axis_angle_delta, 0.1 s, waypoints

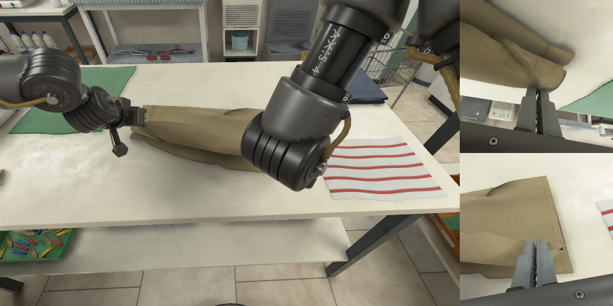R 495 -149 968, 77 -8 -64, -10 -99 0, 4. L 647 218 942, 71 -7 -70, 13 99 3, 4. Base. Head -5 48. Camera 129 -6 1351, 67 -6 -74, -9 -100 0

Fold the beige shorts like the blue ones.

right position: 1.7 -0.2 2.7; rotation: 0.43 0.90 -0.04 0.7; gripper: 0.5
left position: 1.2 -0.2 1.4; rotation: 0.56 0.75 -0.36 0.5; gripper: 0.6
base: 0.0 0.0 0.0
head: -1.0 -0.1
